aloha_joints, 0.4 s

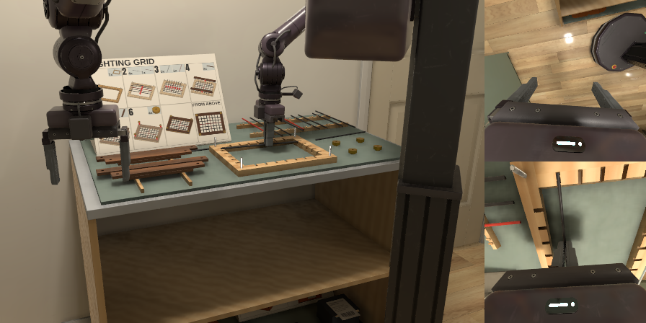R joints 73 76 -114 105 -50 -14 72, 346 -374 36, 2 2 -100, -68 73 0, 4. L joints 107 60 -128 103 -65 3 -111, 450 329 162, 0 0 -100, -88 -47 0, 110. Torso joints 830. Base. Camera -87 990 463, 34 -88 -32, -94 -35 0
[1.860, 1.041, -2.240, 1.796, -1.133, 0.050, -1.940, 1.00, 1.270, 1.328, -1.988, 1.841, -0.865, -0.237, 1.259, 0.03, 0.830, 0.000, 0.000, 0.000]

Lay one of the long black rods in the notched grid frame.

[1.860, 1.041, -2.239, 1.797, -1.133, 0.050, -1.939, 1.00, 1.255, 1.292, -1.992, 1.812, -0.869, -0.246, 1.273, 0.00, 0.830, 0.000, 0.000, 0.000]
